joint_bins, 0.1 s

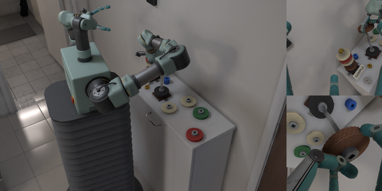R joints 110 5 -97 111 -124 88 -123, 444 104 240, 37 18 -91, 81 40 42, 77, tips 0 28 102, 49 27 146, -49 27 146. L joints 13 49 90 142 -103 124 -117, 239 383 421, 88 -47 -7, -47 -88 1, 142, tips 0 82 147, 71 -41 147, -71 -41 147. Torso joints 454. Base. Camera -183 -1300 1307, 27 72 -64, 93 -37 -2

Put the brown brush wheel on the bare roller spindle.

128 128 128 128 128 128 128 111 128 128 128 128 128 128 128 128 128 128 128 128 128 128 128 128 255 128 128 128 128 128 128 128 128 128 128 128 128 128
